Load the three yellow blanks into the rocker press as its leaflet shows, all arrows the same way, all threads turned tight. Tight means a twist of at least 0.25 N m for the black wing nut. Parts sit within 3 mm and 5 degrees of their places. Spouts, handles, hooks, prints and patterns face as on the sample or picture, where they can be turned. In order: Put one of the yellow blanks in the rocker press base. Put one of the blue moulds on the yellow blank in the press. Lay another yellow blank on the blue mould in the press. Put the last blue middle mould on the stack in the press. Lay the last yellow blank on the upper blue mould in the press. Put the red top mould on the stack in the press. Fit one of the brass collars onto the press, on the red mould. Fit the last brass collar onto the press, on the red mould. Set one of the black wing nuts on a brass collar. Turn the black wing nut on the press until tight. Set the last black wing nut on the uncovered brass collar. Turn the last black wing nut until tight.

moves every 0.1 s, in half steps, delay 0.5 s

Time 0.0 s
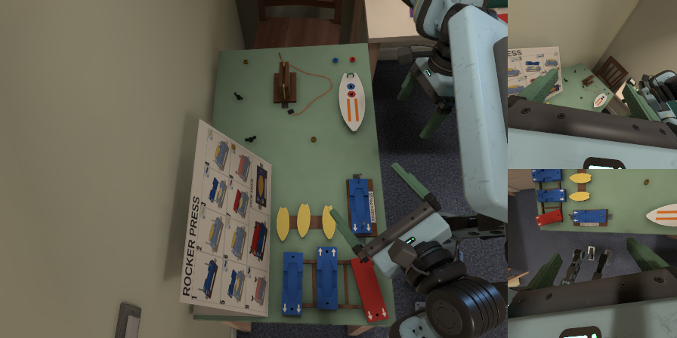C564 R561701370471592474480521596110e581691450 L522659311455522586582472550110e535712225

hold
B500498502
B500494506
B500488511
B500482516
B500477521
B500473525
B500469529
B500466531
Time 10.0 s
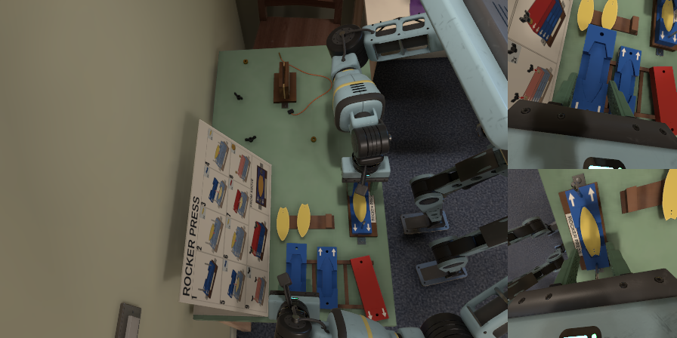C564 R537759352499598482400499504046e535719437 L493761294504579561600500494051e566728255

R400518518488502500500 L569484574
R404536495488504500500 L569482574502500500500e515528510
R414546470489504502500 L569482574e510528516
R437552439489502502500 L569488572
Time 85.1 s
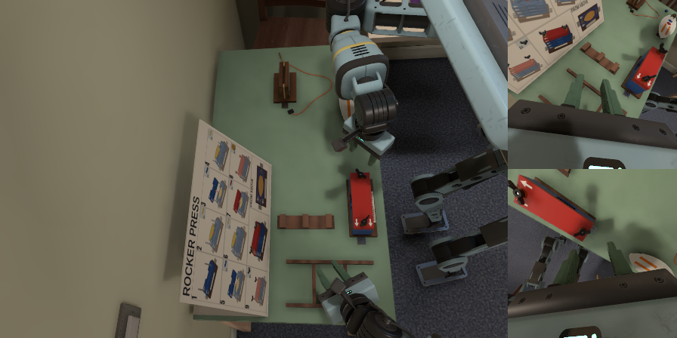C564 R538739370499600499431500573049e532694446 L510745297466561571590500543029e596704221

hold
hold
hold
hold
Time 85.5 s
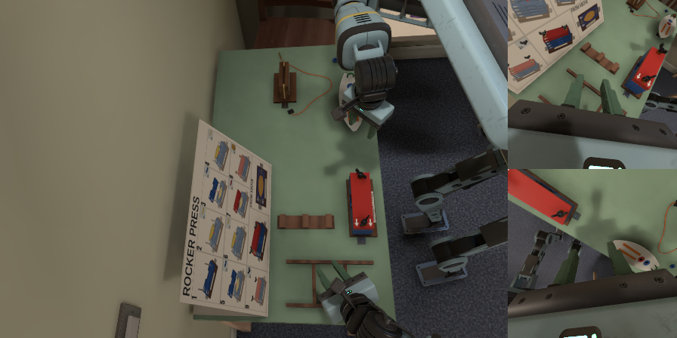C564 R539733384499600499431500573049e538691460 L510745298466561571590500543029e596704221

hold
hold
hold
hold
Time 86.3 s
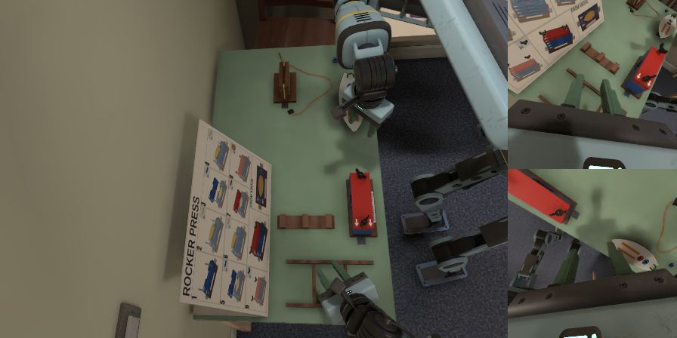C564 R538733384499600500431500573049e538691460 L510745297466561571590500543029e596704221

hold
hold
hold
hold
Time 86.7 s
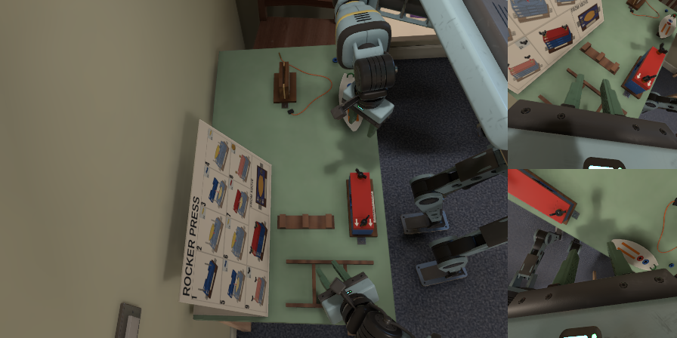C564 R538733384499600500431500573049e538691460 L510745297466561571590500543029e596704221

done
